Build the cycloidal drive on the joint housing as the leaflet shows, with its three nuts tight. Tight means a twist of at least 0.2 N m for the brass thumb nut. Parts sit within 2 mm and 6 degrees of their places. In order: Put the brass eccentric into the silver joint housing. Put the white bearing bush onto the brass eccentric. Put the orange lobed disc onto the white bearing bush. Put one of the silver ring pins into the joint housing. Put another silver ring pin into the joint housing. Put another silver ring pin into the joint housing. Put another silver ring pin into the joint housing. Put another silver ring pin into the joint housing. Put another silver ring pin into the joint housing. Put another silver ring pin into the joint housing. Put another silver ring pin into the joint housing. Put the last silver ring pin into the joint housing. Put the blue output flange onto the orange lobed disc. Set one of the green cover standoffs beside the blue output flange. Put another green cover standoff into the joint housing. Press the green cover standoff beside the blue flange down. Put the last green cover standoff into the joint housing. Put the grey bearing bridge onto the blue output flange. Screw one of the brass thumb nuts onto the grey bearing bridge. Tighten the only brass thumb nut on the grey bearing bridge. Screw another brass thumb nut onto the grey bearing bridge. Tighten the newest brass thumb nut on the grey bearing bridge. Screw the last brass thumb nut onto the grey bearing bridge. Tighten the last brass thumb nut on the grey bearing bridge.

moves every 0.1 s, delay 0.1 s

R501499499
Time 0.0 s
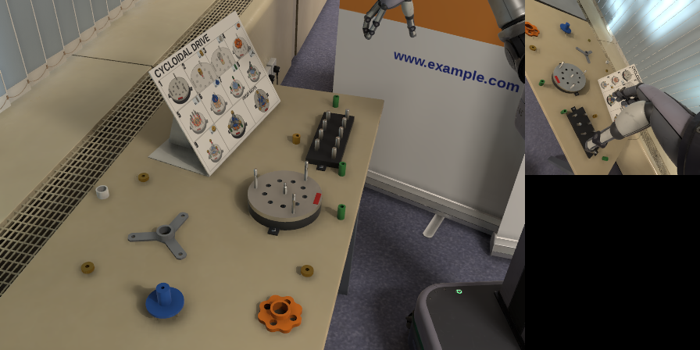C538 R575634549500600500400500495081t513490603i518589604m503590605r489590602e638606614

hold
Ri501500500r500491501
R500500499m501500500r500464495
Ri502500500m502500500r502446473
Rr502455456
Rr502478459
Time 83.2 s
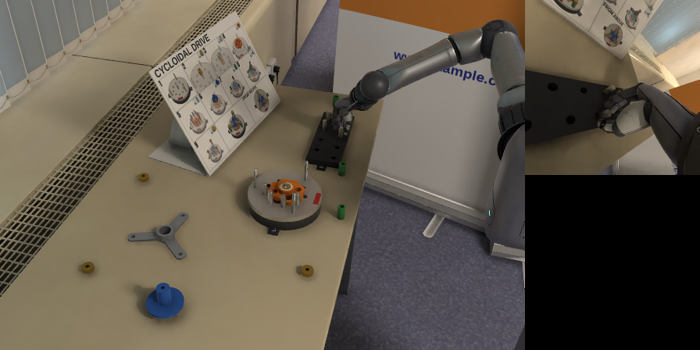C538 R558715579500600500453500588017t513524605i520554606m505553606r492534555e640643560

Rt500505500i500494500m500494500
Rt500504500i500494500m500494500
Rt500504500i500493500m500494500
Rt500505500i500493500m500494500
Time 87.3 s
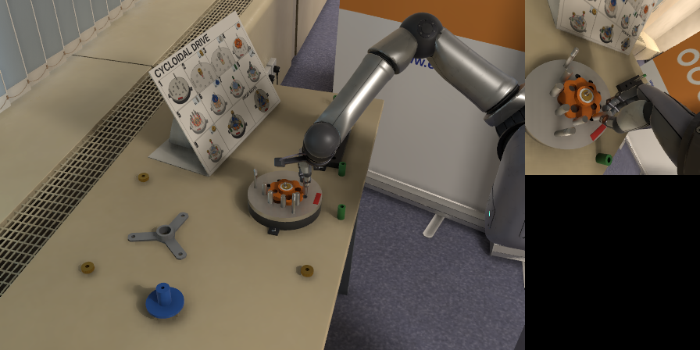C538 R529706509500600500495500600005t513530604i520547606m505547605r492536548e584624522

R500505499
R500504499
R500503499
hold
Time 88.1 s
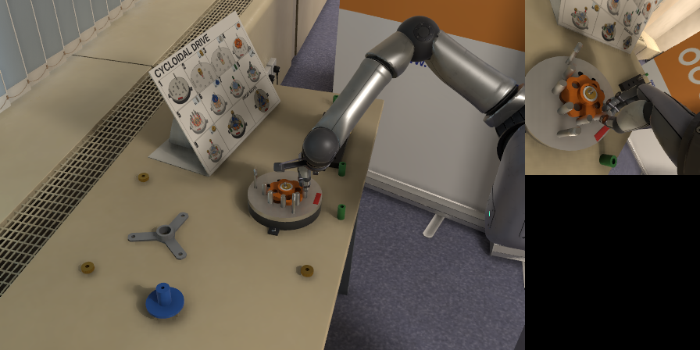C538 R529708509500600500495500600005t513530604i520547606m505547605r492536548e583625522

R500501499
R500503499
R501505499
R501505499
hold
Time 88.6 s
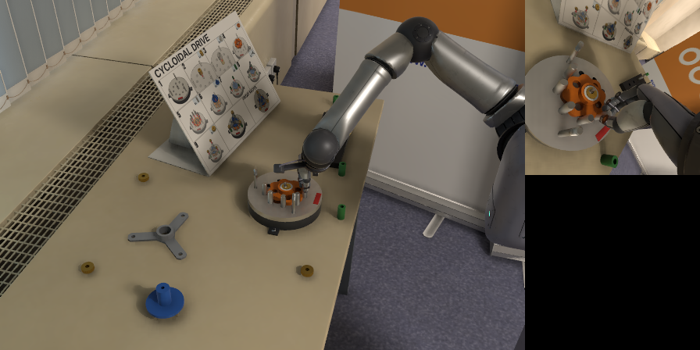C538 R529709509500600500495500600005t513530604i520547606m505547605r492536548e583625522

Rt501505498m500498499
Rt500502500i500499500m500499500
R500497499t500499500i500501500m500501500
R500488499t500498500i500502500m500502500
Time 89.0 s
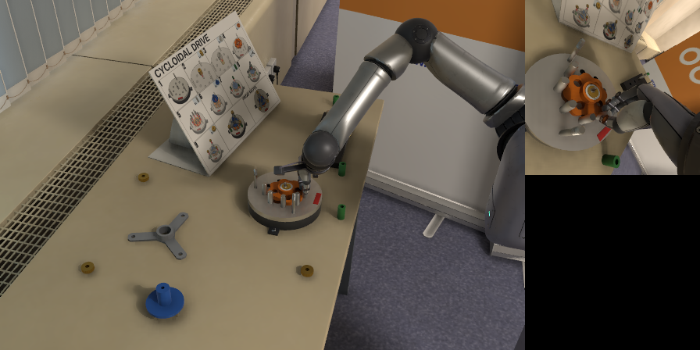C538 R529710509500600500495500600006t513529604i520547606m505547605r492536548e583626522

R501478500t500497500i500504500m500504500
R502471505500502500500t500496500i500504500m500505500
R504469511500504500500t500496500i500507500m500506500r500499503
R507473524500509500500t500498500i500505500m500504500r500498505
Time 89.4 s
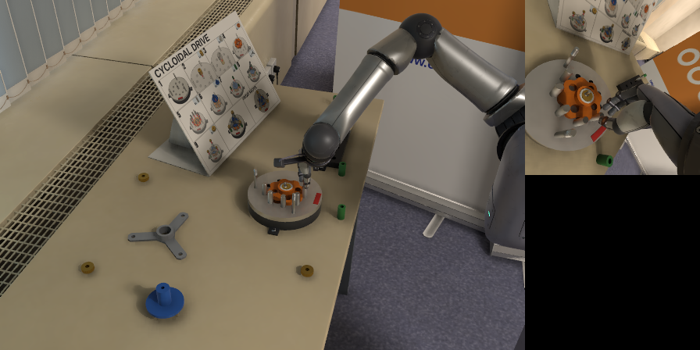C538 R529703510500600500496500600013t513526604i520551606m505552605r492536548e586621523

R509479537500513500500t500498500m500503500r500498506
R512488549500517500500t500497500i500503500m500503500
R514495557500520500500r500500503
R515501561500521500500t500498500
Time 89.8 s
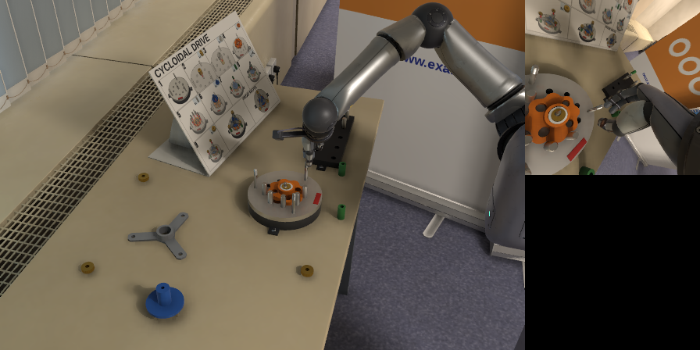C538 R533696524500600500513500599021t513523604i520556606m505556605r492534554e593620531

R515506562500522499500
R515508561500522499500
R515509561500522500500
R516509561501522500500
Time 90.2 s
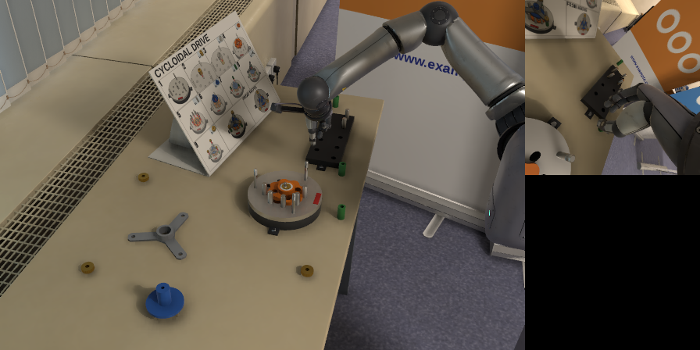C538 R538699550500600499542501591023t513522604i520557606m505557605r492534555e597624539

R516509561501521500500
R515509561501521500500
R515510560501521500500
R514512556501520500500
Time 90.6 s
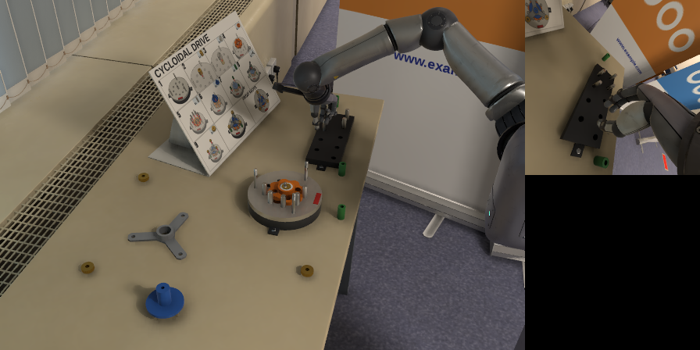C538 R543702569500600499562501578023t513522604i520557606m505557605r492534555e598631544

R513515549501518500500
R510519537500513500500
R506522524500509501500
R503523512
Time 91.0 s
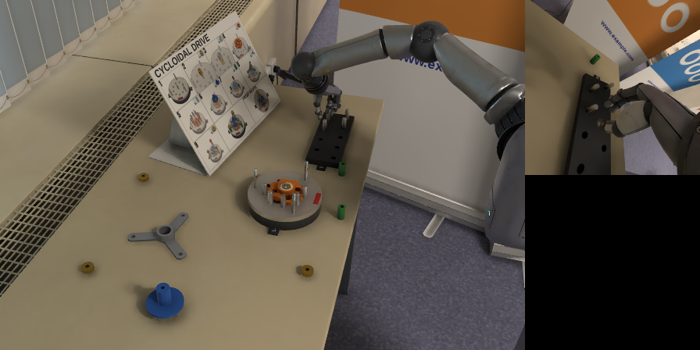C538 R547708586500600499577500564023t513522604i520557606m505557605r492534555e596640545

R501522504501502500500
R501514500
hold
hold
